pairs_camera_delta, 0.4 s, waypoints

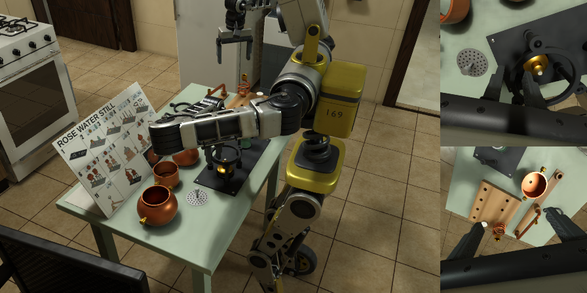R 52 -335 1428, -1 76 65, -96 17 -21, 103. L -23 39 1307, 0 79 62, 83 -34 44, 30. Base. Camera 945, 0 -78 -62

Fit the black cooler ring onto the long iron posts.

R: position x=-69 y=+15 z=+77 rotation rx=+4.2 ry=-7.9 rz=-4.3 grip=+6 | L: position x=-15 y=-8 z=-25 rotation rx=+0.0 ry=+3.1 rz=+2.4 | base forward=+0 left=+0 turn_left=+0.0
